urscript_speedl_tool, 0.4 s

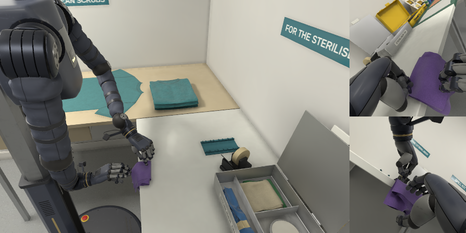R -232 787 706, 83 55 14, 54 -84 9, 62, tips 15 8 124, 21 85 125, 4 86 126, -13 86 122, -28 87 110. L -136 743 739, 26 94 -22, -71 34 61, 0, tips 21 -45 81, 17 -48 125, 6 -44 74, -10 -40 67, -22 -39 60. Base. Camera 1611, -1 56 83, 100 1 0

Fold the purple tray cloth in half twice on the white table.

speedl(in_tool([0.001, 0.002, -0.002, -0.01, 0.00, 0.00]), a=5) # right
rq_move(90) # right
set_thumb([0.000, 0.000, 0.000]) # right
set_index([0.000, 0.000, 0.000]) # right
set_middle([0.000, 0.000, 0.000]) # right
set_ring([0.000, 0.000, 0.000]) # right
set_little([0.000, 0.000, 0.000]) # right
speedl(in_tool([0.000, -0.001, -0.002, 0.00, 0.00, 0.00]), a=5) # left
rq_move(255) # left
set_thumb([0.000, 0.000, 0.000]) # left
set_index([0.000, 0.000, 0.000]) # left
set_middle([0.000, 0.000, 0.000]) # left
set_ring([0.000, 0.000, 0.000]) # left
set_little([0.000, 0.000, 0.000]) # left
set_base([0.000, 0.000, 0.000])
